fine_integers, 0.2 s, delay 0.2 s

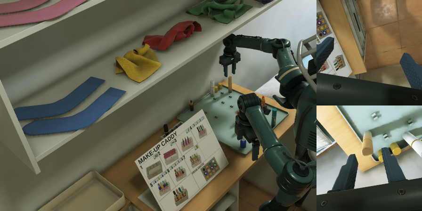R 76 -775 141, 1 -1 -100, 99 16 1, 40. L 351 -32 330, 0 0 -100, 0 100 0, 110. Base. Camera 856 904 1362, -16 -78 -61, -95 28 -12
7572,-77524,14069,20265,23872,-13,4046,35070,-3244,33047,-3,31414,-7,11000,0,0,0

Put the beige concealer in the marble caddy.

7401,-77658,13430,20262,23879,-74,4046,35118,-3249,33042,-3,31415,0,11000,6,4,1
